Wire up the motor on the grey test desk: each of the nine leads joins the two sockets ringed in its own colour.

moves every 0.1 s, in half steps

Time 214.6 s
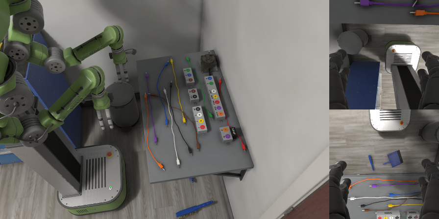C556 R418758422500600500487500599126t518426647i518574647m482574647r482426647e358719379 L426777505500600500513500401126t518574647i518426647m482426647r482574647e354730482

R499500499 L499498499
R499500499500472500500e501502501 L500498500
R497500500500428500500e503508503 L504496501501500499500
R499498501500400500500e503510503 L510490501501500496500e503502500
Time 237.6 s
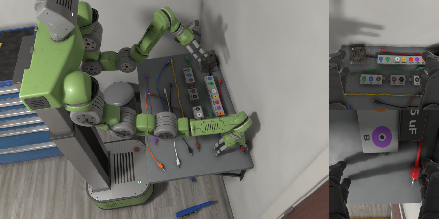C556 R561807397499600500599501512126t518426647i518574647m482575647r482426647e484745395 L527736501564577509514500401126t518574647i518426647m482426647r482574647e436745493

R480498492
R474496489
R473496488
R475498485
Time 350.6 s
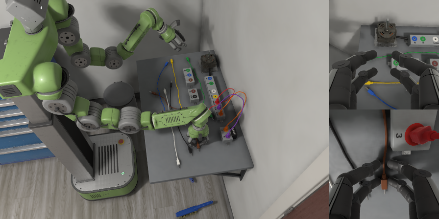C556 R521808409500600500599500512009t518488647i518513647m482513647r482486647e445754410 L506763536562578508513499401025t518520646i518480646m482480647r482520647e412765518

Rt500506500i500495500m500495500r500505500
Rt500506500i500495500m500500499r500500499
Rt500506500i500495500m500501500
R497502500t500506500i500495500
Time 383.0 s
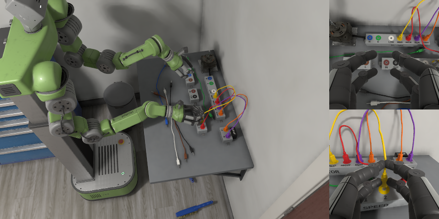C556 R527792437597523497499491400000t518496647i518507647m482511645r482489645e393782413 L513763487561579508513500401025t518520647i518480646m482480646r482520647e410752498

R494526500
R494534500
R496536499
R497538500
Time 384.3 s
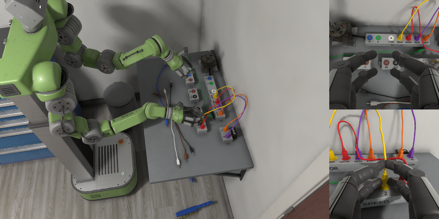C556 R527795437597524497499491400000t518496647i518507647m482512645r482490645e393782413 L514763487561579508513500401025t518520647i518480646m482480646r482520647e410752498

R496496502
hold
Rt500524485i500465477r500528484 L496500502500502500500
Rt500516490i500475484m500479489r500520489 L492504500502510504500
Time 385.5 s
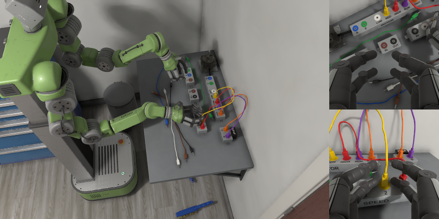C556 R526794437597524497499491400023t519481646i518520646m482519647r482481647e392782413 L504771486546589495467512406025t518520647i518480646m482480646r482520647e408751501

R462468497500498500500t500499500i500500501m500501500r500499500 L473520499509534514500
R456454491499496507500i500501500 L473520499510534515500
R457446484499492516500 L473520499510534515500
R468450478496488524500i500501500m500501500e487484496 L474522498510534515500e510500501
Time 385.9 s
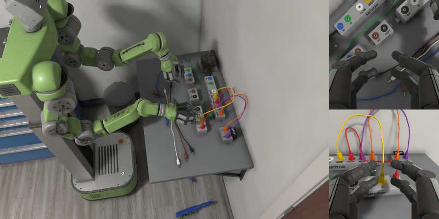C556 R517785435596530500503491400023t518480646i518520646m482520647r482480647e385779410 L498775486534594492443513419025t518520647i518480646m482480646r482520647e408750502

R479456475494482530500 L474522498510534515500
R487458476492480531500 L476522499509534514500
R489460473491478530500 L473522499508534515500
R488470469490476529500 L472524501510534515500
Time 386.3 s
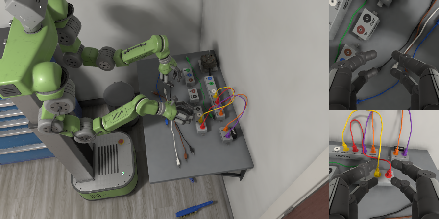C556 R513777430586550511519487403024t518480646i518520647m482520647r482480647e389775411 L493781485521597491422511438025t518520647i518480646m482480646r482520647e409750502

R488476464490476529500 L473522499510534515500
R485486461488476527500 L474524498510534515500
R486492459487474526500 L474524498510534515500
R487498461485474525500 L473526499510534515500
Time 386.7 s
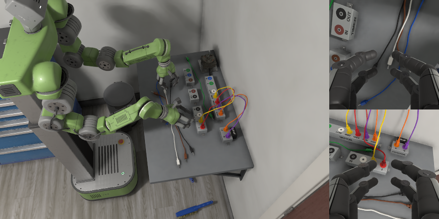C556 R510774421571567520540485410024t518480646i518520647m482520647r482480647e398769410 L487786485508600495408506461025t518520647i518480646m482480646r482520647e410749501

R489502462487474523500 L476526499509532514500
R488506464485474522500e536462488 L480536501506524508500
R486508465484472520500 L483542501503514506500
R486510468484472520500 L487528502
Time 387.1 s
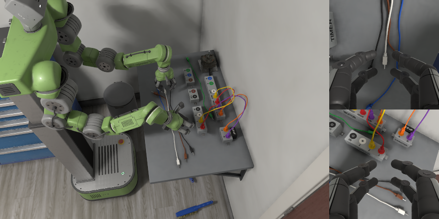C556 R508775413555580525560483422024t518480646i518520647m482520647r482480647e405761407 L483794485500600500402500478025t518520647i518480646m482480646r482520647e409751500

R488512469484472520500
R489510471484472517500 L499500501
R488512469484470517500
R489512471483470515500
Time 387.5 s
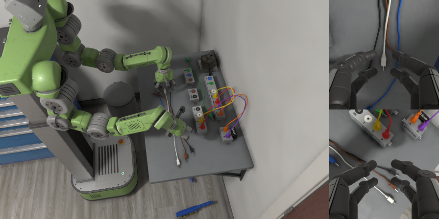C556 R505779407537589525578484439024t518480646i518520647m482520647r482480647e413756404 L482795485500600500402500479025t518520647i518480646m482480646r482520647e409752500

R488514472483470515500
R486514474483470515500
R486512474482470513500
R488514475483468512500
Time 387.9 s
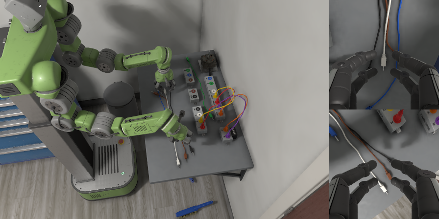C556 R502782400523595520591487461024t518480646i518520647m482520647r482480647e418752403 L482795485500600500402500479025t518520647i518480646m482480646r482520647e409752500

R487514476483468512500
R487514476483470512500
R488514478483468512500
R487516479483468509500
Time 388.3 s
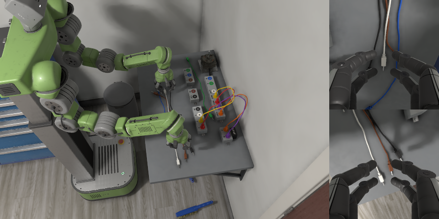C556 R499786394510599513599492486024t518480646i518520647m482520647r482480647e422750402 L482795485500600500402500479025t518520647i518480646m482480646r482520647e409752500

R487518479483468509500
R485518481483468509500
R487520482486470509500
R490528485490480505500
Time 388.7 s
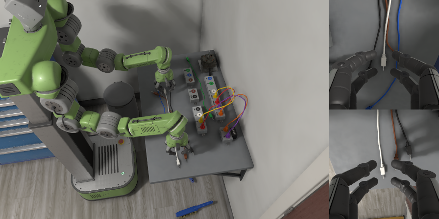C556 R497790390501600502599499510024t518480646i518520647m482520647r482480647e424752402 L482795485500600500402500479025t518520647i518480646m482480646r482520647e409752500

R494536489496490502500
R496524493
R496506499
hold
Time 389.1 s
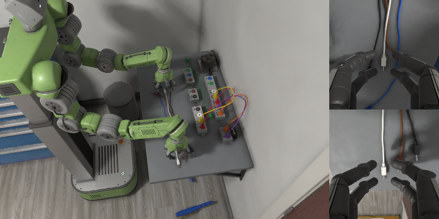C556 R496795388500600501599500514024t518480646i518520647m482520647r482480647e423755402 L482795485500600500402500479025t518520647i518480646m482480646r482520647e409752500

hold
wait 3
R497498503 L497500503
hold
hold
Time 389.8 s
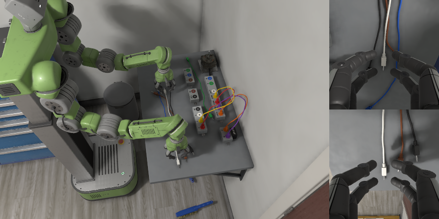C556 R496795388500600501599500514024t518480646i518520647m482520647r482480647e423755402 L482796486500600500402500479025t518520647i518480646m482480646r482520647e409752500

R499498501
hold
R499514501 L497512500500508500500
R497538500499500501500 L497536500501520499500e499534499
R497550497e494524503 L496548502501522499500
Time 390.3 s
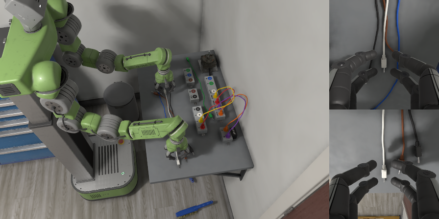C556 R496799388500600500599500514024t518480646i518520647m482520647r482480647e423758402 L482799486500600500401500485025t518520647i518480646m482480646r482520647e408755500

R499544499e496518502 L496544502500516500500e497520500
R499530501499500499500i500498499m500498499r500502499 L497530500t500499500i500501500m500501500r500498500
R496524502t500505499i500492498m500492498r500508498 L496526502t500495499i500507498m500507498r500492498
R496514502t500501500i500498500m500498500r500502500 L497516500t500498500i500502500m500502500r500498500
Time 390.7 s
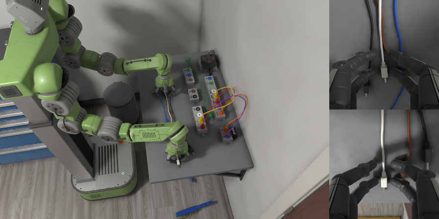C556 R496808388500600500599500514021t518481646i518518646m482518646r482482646e422762403 L482807486500600500400500492022t518519646i518481646m482482646r482518646e407759500

Rt500503499i500496499m500496499r500505499 Lt500496499i500505499m500505499r500495499
Rt500507498i500491497m500491497r500509497 Lt500492497i500510496m500511496r500489496
L499502501t500500501i500499501m500499501r500502501
R500500500t500510496i500485494m500485494r500515494 Lt500498502i500501502r500503502
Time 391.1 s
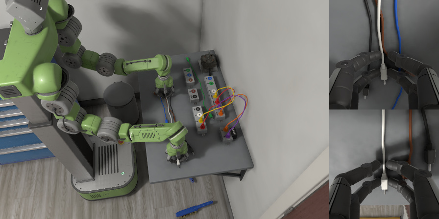C556 R496808388500600500599500514006t518488644i518509644m482513645r482488645e422762403 L482808486500600500400500492010t518513645i518488644m482487645r482513645e407760500

Rt500514493i500479489m500476487r500524487 Lt500499502
Rt500516492i500478488m500471484r500529484 Lt500497501i500503501r500502501
Rt500515493r500529484 Lt500495500i500505500
Lt500494500i500505500
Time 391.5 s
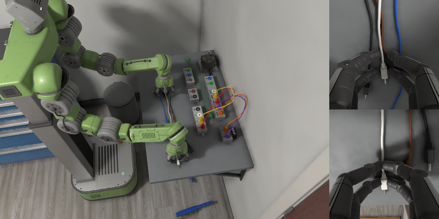C556 R496808388500600500599500514000t518493643i518504642m482511644r482489644e422762403 L482808486500600500400500492009t518512647i518488647m482483647r482515647e407760501

Ri500480488m500472485r500530484 Lt500494500i500506500
Rt500515493i500479488m500471485 Lt500494500i500506500
Rt500515492m500471484 Lt500493499i500506499
Ri500478487m500470484r500530483 Lt500493499i500507499
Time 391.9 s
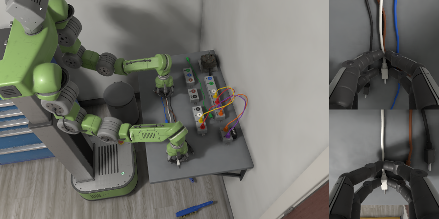C556 R496808388500600500599500514000t518493643i518504642m482511645r482489645e422762403 L482807486500600500400500492000t518507648i518491648m482483647r482516647e407759501

Rt500516492m500470483r500531483 Lt500493499i500508499
Lt500497499i500505499
Lt500488494i500516492m500514495r500486495
Rt500516491i500477486m500469483 Lt500479488i500528483m500526488r500474488
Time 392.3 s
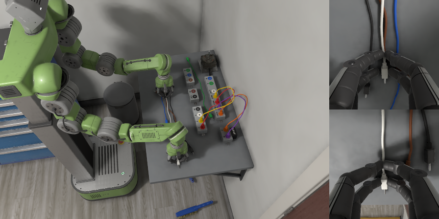C556 R496808388500600500599500514000t518494644i518504643m482511645r482489645e422762403 L482807486500600500400500492000t518507648i518492648m482486646r482513646e407759501

Rr500532482 Lt500472483i500536475m500533482r500467481
R499496501 L499502501i500535476m500530483r500470482
R497490503 L499494499i500534477
R499480504i500476486m500469482 L499482499
